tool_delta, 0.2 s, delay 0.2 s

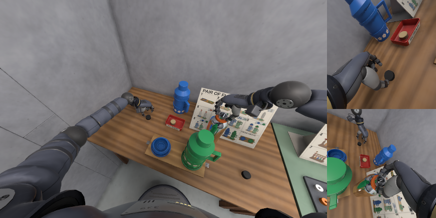R 268 390 302, 0 100 0, -50 0 86, 35, tips 13 22 124, 24 70 125, 6 73 126, -10 42 56, -22 42 51. L -115 636 512, 0 100 0, -82 0 -57, 33, tips 15 -13 124, 15 -80 126, 6 -44 74, -10 -40 66, -22 -39 59. Base. Camera 1482, 0 76 66, 100 0 0

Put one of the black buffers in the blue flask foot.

R500499499500500500485t505532489i498485495m499484494r500500500l501499501 L499501503500500500501t500500500i500500500m500500500r500500500l500500500 B500500500
